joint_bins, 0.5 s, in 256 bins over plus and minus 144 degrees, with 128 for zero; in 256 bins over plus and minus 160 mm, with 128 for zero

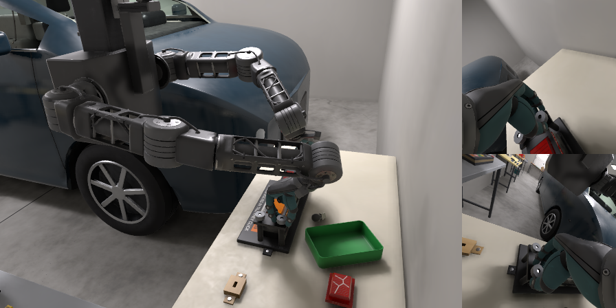R joints 84 12 -97 32 119 -108 -135, 598 -169 961, 1 0 -100, -92 39 0, 23, tips 15 25 124, 24 63 126, 6 64 126, -10 40 66. L joints 93 14 -108 72 74 -103 140, 600 131 964, 0 0 -100, -13 -99 0, 20, tips 15 -28 124, 24 -63 126, 6 -63 125, -10 -40 66. Torso joints 370. Base. Camera 770 -866 1517, -36 82 -45, 93 37 -6

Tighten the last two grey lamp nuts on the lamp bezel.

128 147 130 155 134 157 171 6 129 141 125 127 124 126 127 121 125 128 128 126 134 142 123 149 113 153 96 10 128 123 127 128 131 127 128 130 128 128 128 126 128 128 128 128
